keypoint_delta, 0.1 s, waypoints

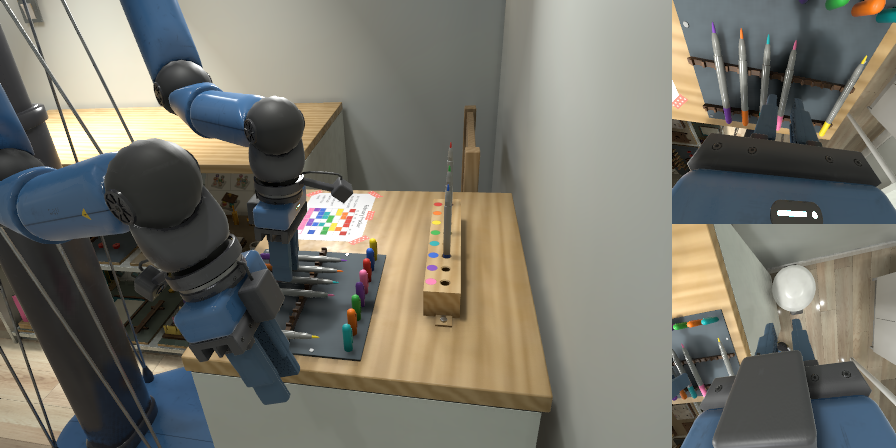R -89 360 351, 33 94 -7, -22 0 -97, 24. L -112 406 620, -7 100 2, -23 0 -97, 22. Base. Camera 1273, -4 48 88, 100 9 0

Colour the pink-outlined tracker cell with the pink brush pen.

R500500501499500500499500499 L502504499491499501491500501 B501500500
